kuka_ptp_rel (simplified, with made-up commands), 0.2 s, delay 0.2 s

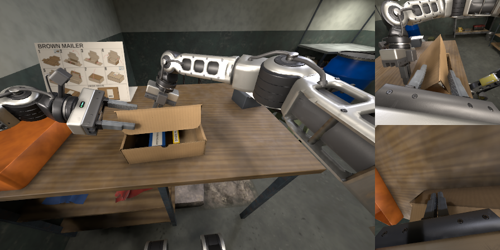R joints 95 2 -98 54 -64 69 -133, 539 87 71, -2 42 -91, 1 -91 -42, 4. L joints 88 72 -92 114 -27 42 -92, 411 124 160, 12 -94 -32, -96 -2 -29, 53. Torso joints 295. Base. Head -5 42. Camera 123 -8 375, 74 -6 -67, -9 -100 0

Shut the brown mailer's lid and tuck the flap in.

R: PTP_REL {A1 -0.12, A2 -0.35, A3 0.15, A4 -0.65, A5 0.10, A6 0.33, A7 -0.75}
R: GRIP(7.1)
L: PTP_REL {A1 -3.27, A2 1.83, A3 0.49, A4 2.88, A5 -0.57, A6 -4.06, A7 -6.51}
L: GRIP(62.9)
